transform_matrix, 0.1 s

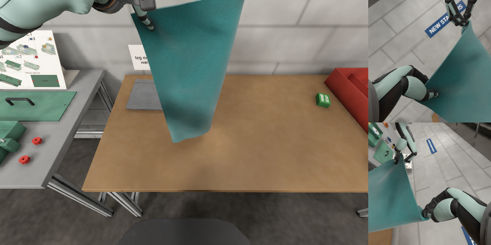R 507 -116 1395, 51 1 -86, 58 74 35, 0, tips 11 39 103, 17 37 103, 3 45 106. L 482 72 1329, 42 -19 -89, -89 11 -45, 0, tips 14 -30 105, 18 -44 106, 3 -39 105. Base. Head 0 49. Camera 92 0 1467, 63 0 -78, 0 -100 0
right matrix: -0.634 0.579 0.513 0.507 0.678 0.735 0.007 -0.116 -0.373 0.352 -0.858 1.395; gripper: 0.000; thumb: 0.011 0.039 0.103; index: 0.017 0.037 0.103; middle: 0.003 0.045 0.106
left matrix: -0.181 -0.888 0.423 0.482 -0.976 0.109 -0.189 0.072 0.122 -0.447 -0.886 1.329; gripper: 0.000; thumb: 0.014 -0.030 0.105; index: 0.018 -0.044 0.106; middle: 0.003 -0.039 0.105
base: 0.000 0.000 0.000
head: 0.001 0.848

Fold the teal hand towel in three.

right matrix: -0.627 0.589 0.510 0.506 0.686 0.727 0.003 -0.118 -0.369 0.351 -0.860 1.389; thumb: 0.019 0.073 0.079; index: 0.015 0.019 0.091; middle: 0.005 0.030 0.097
left matrix: -0.192 -0.871 0.451 0.490 -0.981 0.160 -0.108 0.088 0.022 -0.464 -0.886 1.349; thumb: 0.019 -0.073 0.079; index: 0.015 -0.016 0.089; middle: 0.005 -0.025 0.096
head: 0.003 0.847
